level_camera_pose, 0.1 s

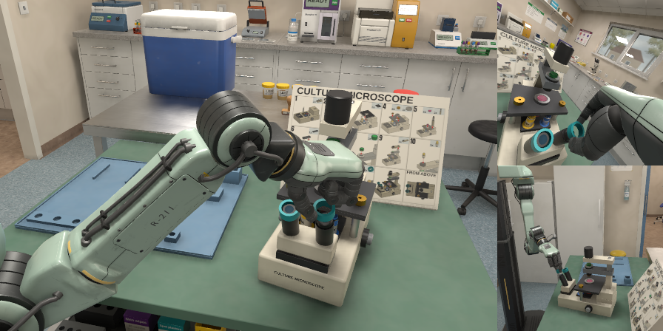R 133 342 538, 20 94 26, 88 -29 38, 17, tips 19 30 149, 20 79 150, 8 54 76, -13 51 67. Camera 561, 1 45 89, 100 -3 0
R533585385520594526588471538017t500500500i500500500m500500500r500500500

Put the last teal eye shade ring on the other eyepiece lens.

R534587385521594525588470538002t501510498i501490498r500499501
